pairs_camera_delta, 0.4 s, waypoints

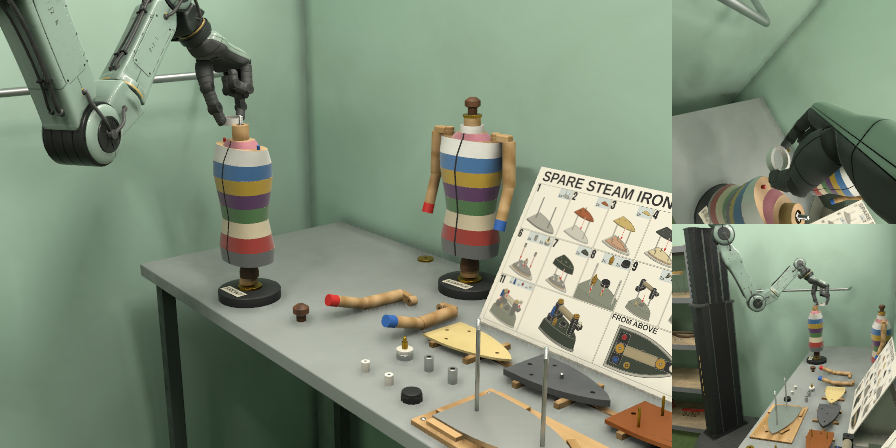R -207 -216 1694, 20 97 17, 54 -25 81, 25, tips 19 26 149, 20 85 150, 8 54 76, -14 52 67. Base. Camera 598, -2 -96 -27

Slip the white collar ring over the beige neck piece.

position x=+32 y=-28 z=-80 rotation rx=-0.6 ry=-3.4 rz=-0.7 grip=-16 thumb thumb_x=+1 thumb_y=+10 thumb_z=-2 index index_x=+1 index_y=-10 index_z=-1 middle middle_x=+0 middle_y=+0 middle_z=+0 ring ring_x=+0 ring_y=+0 ring_z=+0 | base forward=+0 left=+0 turn_left=+0.0
